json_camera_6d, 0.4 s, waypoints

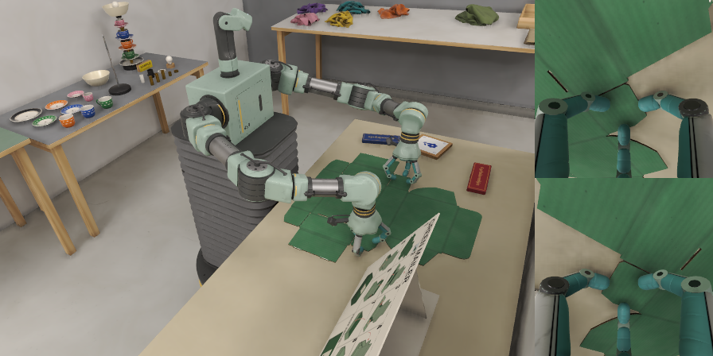R 291 195 1197, 17 71 68, 51 -65 56, 43, tips 0 -30 132, 26 15 132, -26 15 132. L 483 6 1435, 0 89 45, 54 -38 75, 43, tips 0 30 132, 25 -14 133, -25 -14 133. Base. Camera 878, -8 -81 -58
{"right": {"position": [0.291, 0.195, 1.197], "rotation": [-0.840, -0.251, 0.481, 0.514, -0.653, 0.556], "gripper": 0.043, "thumb": [0.000, -0.030, 0.132], "index": [0.026, 0.015, 0.132], "middle": [-0.026, 0.015, 0.132]}, "left": {"position": [0.483, 0.006, 1.435], "rotation": [-0.841, -0.250, 0.480, 0.541, -0.380, 0.750], "gripper": 0.043, "thumb": [0.000, 0.030, 0.132], "index": [0.025, -0.014, 0.133], "middle": [-0.025, -0.014, 0.133]}, "base": [0.000, 0.000, 0.000]}

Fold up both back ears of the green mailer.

{"right": {"position": [0.293, 0.184, 1.196], "rotation": [-0.841, -0.253, 0.477, 0.511, -0.660, 0.551], "gripper": 0.044, "thumb": [0.000, -0.031, 0.135], "index": [0.026, 0.015, 0.132], "middle": [-0.026, 0.015, 0.132]}, "left": {"position": [0.479, 0.001, 1.426], "rotation": [-0.840, -0.254, 0.479, 0.542, -0.374, 0.752], "gripper": 0.043, "thumb": [0.000, 0.031, 0.134], "index": [0.025, -0.014, 0.133], "middle": [-0.025, -0.014, 0.133]}, "base": [0.000, 0.000, 0.000]}
